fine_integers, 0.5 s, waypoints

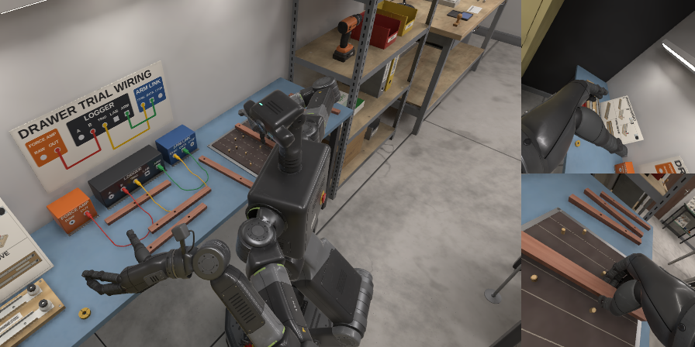R 266 -513 858, 9 -3 -100, -31 -95 1, 22, tips 14 28 124, 21 65 126, 3 65 125, -12 64 122, -28 61 110. L 256 455 1309, 96 -23 -14, -22 -97 9, 96, tips 15 12 123, 21 -106 124, 4 -106 125, -13 -107 122, -28 -104 102. Base. Camera -199 741 1994, 26 -65 -71, -93 -37 0
26587,-51309,85798,30807,-4831,1420,2177,1434,2792,12421,2087,6455,12566,348,6484,12483,-1217,6385,12177,-2762,6130,10965,25566,45511,130885,22185,-1583,19036,9600,1503,1196,12310,2111,-10564,12424,395,-10617,12530,-1256,-10692,12153,-2816,-10438,10222,0,0,0

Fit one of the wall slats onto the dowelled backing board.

26640,-51375,85400,30765,-4825,1671,754,1429,3291,12321,2087,6153,12466,348,6384,12483,-1217,6288,12177,-2754,6197,10967,25569,45499,130890,22176,-1571,19032,9600,1501,1195,12310,2112,-10563,12425,394,-10616,12531,-1257,-10692,12153,-2816,-10437,10222,21,0,4
